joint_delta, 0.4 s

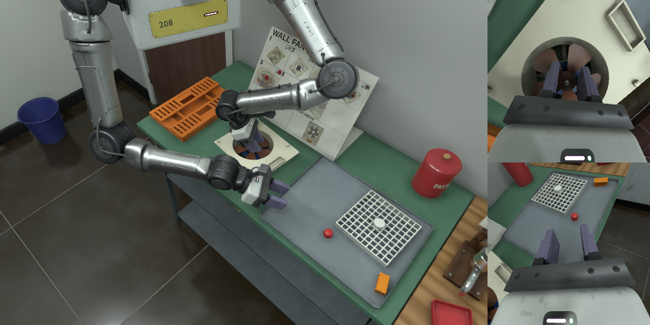R joints 20 12 -52 90 -148 26 -9, 497 87 145, 54 75 -37, 81 -58 0, 38. L joints 60 16 -131 121 36 -101 -1, 243 131 80, 31 40 -86, 79 -61 0, 32. Torso joints 557. Base. Camera 953 -229 958, -58 26 -77, 40 92 0

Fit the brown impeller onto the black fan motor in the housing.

L500500500500500500500515 B500500500
